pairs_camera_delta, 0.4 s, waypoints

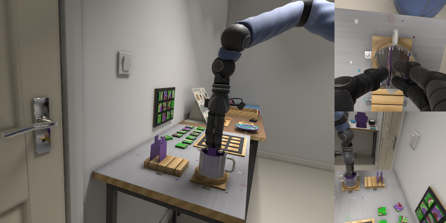R 169 111 701, -8 99 13, -37 10 -92, 4, tips 0 -14 176, 15 13 178, -15 13 178. Camera 359, 6 -98 -18

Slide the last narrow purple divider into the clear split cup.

position x=+0 y=-5 z=-1 grip=+9 thumb thumb_x=+0 thumb_y=-5 thumb_z=+0 index index_x=+0 index_y=+4 index_z=+0 middle middle_x=+0 middle_y=+4 middle_z=+0
